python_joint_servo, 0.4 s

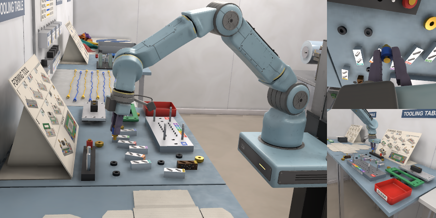R joints -16 45 -3 78 -11 57 -23, 676 160 95, 14 5 -99, 33 -94 0, 17. Torso joints 510. Base. Camera 748 1255 480, -18 -94 -27, -98 17 7
arm.servo_j([-0.282, 0.793, -0.055, 1.354, -0.196, 0.991, -0.393])
arm.gripper.move(0.017)
torso.move(0.510)
base.move(0.000, 0.000, 0.000)

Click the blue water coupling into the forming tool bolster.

arm.servo_j([-0.274, 0.590, -0.042, 1.795, -0.123, 0.716, -0.328])
arm.gripper.move(0.000)
